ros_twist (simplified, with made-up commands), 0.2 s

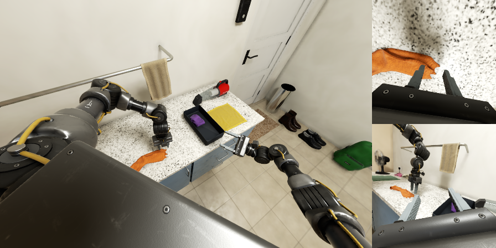R 539 -10 439, 0 100 9, 93 -3 38, 70. L 401 326 309, -5 5 -100, 72 -69 -7, 46. Base. Head 25 52. Camera 118 32 1040, 56 26 -79, 42 -91 0

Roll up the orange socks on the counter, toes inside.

right_twist: {linear: {x: 0.000, y: 0.000, z: 0.000}, angular: {x: 0.00, y: 0.00, z: 0.00}}
right_gripper: {position: 0.070}
left_twist: {linear: {x: -0.013, y: -0.005, z: -0.015}, angular: {x: 0.04, y: 0.02, z: -0.05}}
left_gripper: {position: 0.054}
cmd_vel: {linear: {x: 0.000, y: 0.000}, angular: {z: 0.00}}
head: {pan: 0.00, tilt: 0.00}
